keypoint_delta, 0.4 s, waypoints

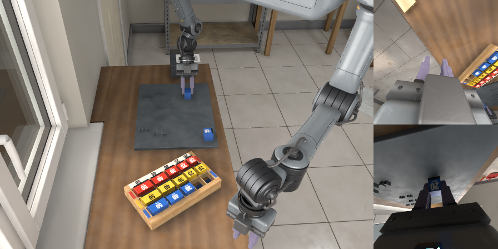R 16 909 1247, 3 82 -57, 100 0 5, 28. L 149 742 439, 0 100 0, -78 0 63, 30. Base. Camera 946, 1 66 75, 100 -1 0

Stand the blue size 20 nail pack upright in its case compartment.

R500493499504500501495500501 L500500500 B500500500
